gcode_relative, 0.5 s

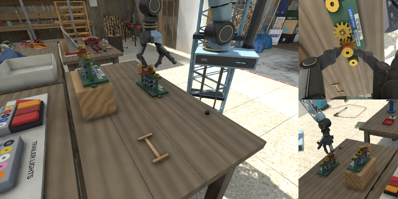R 405 -327 164, 0 0 -100, -48 88 0, 37, tips 0 -31 176, 30 123 158, 0 29 178, -30 124 157. Base. Camera 1179 -36 436, -79 -31 -52, -36 93 -2

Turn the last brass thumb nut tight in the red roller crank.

G91 G1 X-0.5 Y0.5 Z0.2 A0.0 B0.0 C-0.9 S29.3
M100 (thumb) 0.0 3.7 0.0
M100 (index) 0.0 0.8 -1.0
M100 (middle) 0.0 -4.1 0.1
